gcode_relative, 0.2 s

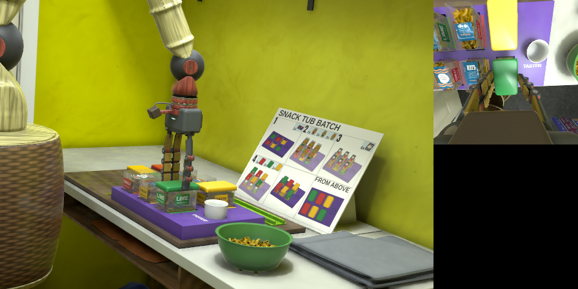R 449 -154 902, 1 0 -100, 1 -100 0, 59. Base. Camera -464 -1613 1314, 56 81 -18, 83 -56 9

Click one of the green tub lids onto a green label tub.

G91 G1 X0.0 Y-0.3 Z-7.4 A0.0 B0.0 C0.0 S46.0
